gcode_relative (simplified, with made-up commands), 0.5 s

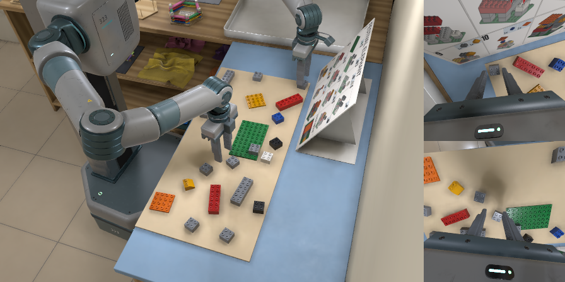R 581 -177 69, 1 0 -100, 13 99 0, 46. L 697 270 50, 0 0 -100, -6 -100 0, 46. Camera 1011 -942 1142, -34 56 -76, 90 43 -8

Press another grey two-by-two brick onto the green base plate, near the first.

T1 G91 G1 X-30.4 Y-33.4 Z-15.2 A0.1 B0.1 C-5.3 S46.4
T2 G91 G1 X0.1 Y-0.1 Z0.0
